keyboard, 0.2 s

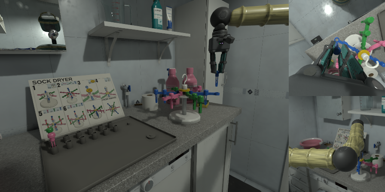R 356 42 704, 0 100 0, -99 -1 14, 20. Base. Camera 307, -1 22 98, 100 5 0

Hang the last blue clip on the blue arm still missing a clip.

> d1 f13 s6 j1 x20
